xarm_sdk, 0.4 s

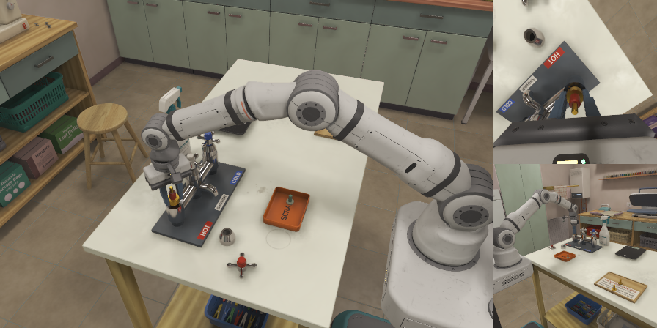R 749 102 117, 0 0 -100, 60 80 0, 30. Base. Camera 279 728 900, 28 -70 -66, -93 -36 -1
arm.set_servo_cartesian([748.9, 101.8, 117.1, -179.8, -0.1, 143.0])
arm.set_gripper_position(230)
base.move(0.0, 0.0, 0.0)

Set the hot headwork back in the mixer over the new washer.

arm.set_servo_cartesian([749.5, 100.9, 116.7, -180.3, -0.1, 89.8])
arm.set_gripper_position(163)
base.move(0.1, 0.0, 0.0)
